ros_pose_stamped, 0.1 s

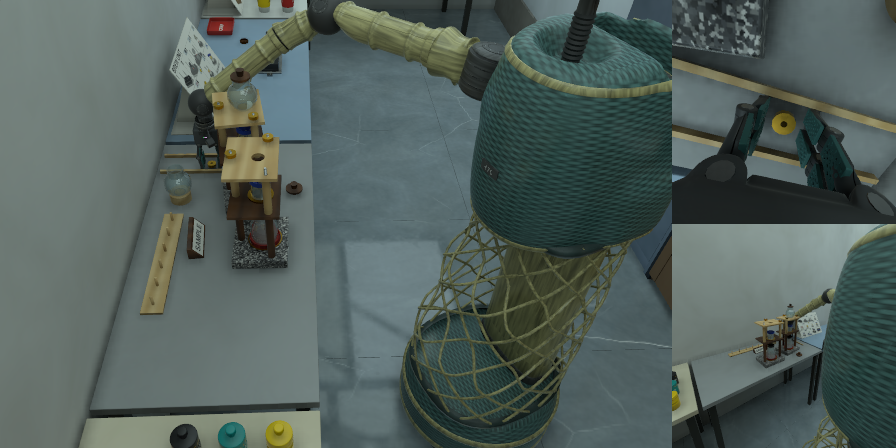R 696 -808 764, 0 0 -100, 93 -37 0, 47. Base. Camera 993 786 1972, -32 -65 -69, -91 42 2
pose: {position: {x: 0.6956, y: -0.8081, z: 0.7639}, orientation: {x: -0.829, y: -0.560, z: -0.001, w: 0.002}}
gripper: {position: 0.0469}
base: {forward: 0.0000, left: 0.0000, turn_left: 0.000}

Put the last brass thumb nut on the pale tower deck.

pose: {position: {x: 0.6964, y: -0.8082, z: 0.7638}, orientation: {x: -0.829, y: -0.560, z: -0.001, w: 0.002}}
gripper: {position: 0.0149}
